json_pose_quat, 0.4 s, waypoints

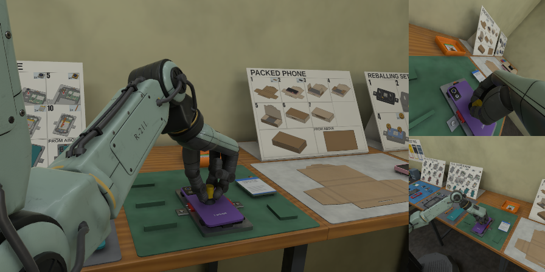R 564 39 43, 7 -5 -100, 94 -34 8, 7, tips 20 44 148, 30 70 149, 8 70 149, -13 52 67. Camera 1 -201 328, 88 40 -27, 42 -90 5
{"arm": {"position": [0.564, 0.039, 0.043], "rotation": [0.038, 0.820, 0.572, 0.015], "gripper": 0.007, "thumb": [0.020, 0.044, 0.148], "index": [0.030, 0.070, 0.149], "middle": [0.008, 0.070, 0.149], "ring": [-0.013, 0.052, 0.067]}}

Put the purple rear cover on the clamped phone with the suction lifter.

{"arm": {"position": [0.570, 0.040, 0.039], "rotation": [0.028, 0.821, 0.570, 0.012], "gripper": 0.000, "thumb": [0.023, 0.076, 0.134], "index": [0.027, 0.052, 0.142], "middle": [0.007, 0.058, 0.144]}}
